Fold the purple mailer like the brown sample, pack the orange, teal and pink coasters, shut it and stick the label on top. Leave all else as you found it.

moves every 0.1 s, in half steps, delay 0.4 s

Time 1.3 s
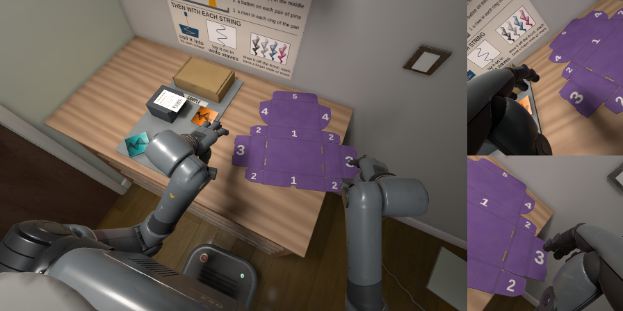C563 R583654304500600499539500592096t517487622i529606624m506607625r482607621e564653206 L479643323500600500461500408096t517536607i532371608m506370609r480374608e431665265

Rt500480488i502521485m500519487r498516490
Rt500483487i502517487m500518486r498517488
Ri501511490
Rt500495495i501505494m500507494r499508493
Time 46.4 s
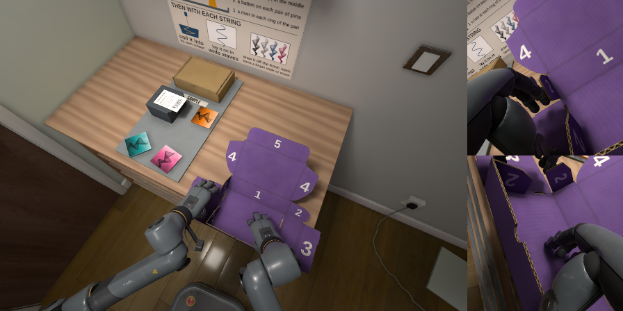C563 R514688267503599487478514597096t518483620i529609622m506608621r482606621e540659167 L473683299520596520460526412066t517494624i527412625m506412625r484411621e385663218

hold
L474502487497504502500t500501500i500499500m500499500
L446498467493508505500t500503500i500497500m500497500r500498500
L431498458491510504500t500508500i501492500m500492500r499493500
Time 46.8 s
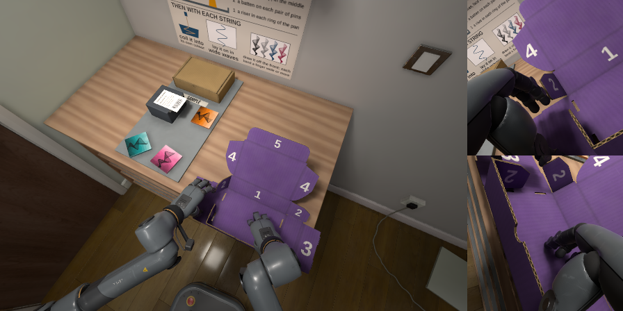C563 R514688267503599487478514597096t517483620i529609622m506608621r482606621e540659167 L470683300522595521458528414066t517494624i527412625m506412625r484411621e379662216

L433498456491510504500t500502500i500498500m500498500r500498500
L436504457492508503500t500506500i501495500m500494500r499494500
L437512459494508502500t500503500m500497500r500497500
L441526461500506497500t500509500i501491500m500491500r499491500
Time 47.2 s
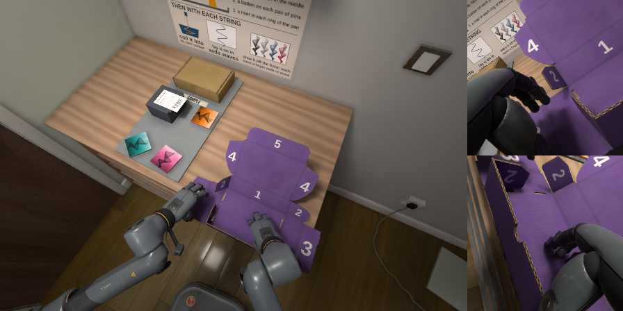C563 R514688267503599487478514597096t517483620i529609622m506608621r482606621e540659167 L462682294521596517454525415069t517496624i527411625m506410625r484410621e373661214

L444540461504504492500t500502500i500497500m500498500r500498500
L448554463506502488500t500506499i501494500m500494500r499494500
L455562470508502487500t500503499i500498500
L467570481509502489500t500509498i501492498m500491499r499491499
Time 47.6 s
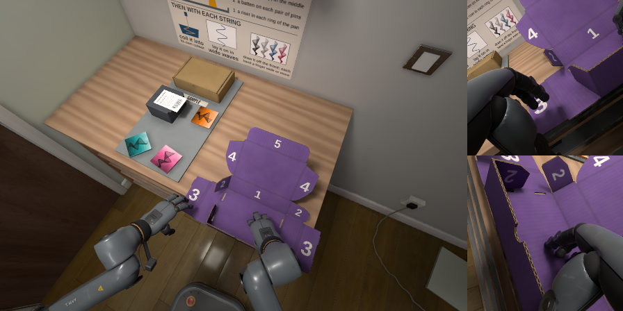C563 R514688267503599487478514597096t517483620i529609622m506608621r482606621e540659167 L448683284521597512449521417082t517502624i528404625m506404625r483404621e359654204

L481572494509500489500t500503500i500499500m500498500r500498500
L498562511509500492500t500505498i500495498m500495499r500495499
L507550524505500494500t500509495i501492495m500491496r499492496
L516526537t500513494i502486493m500487494r499490495
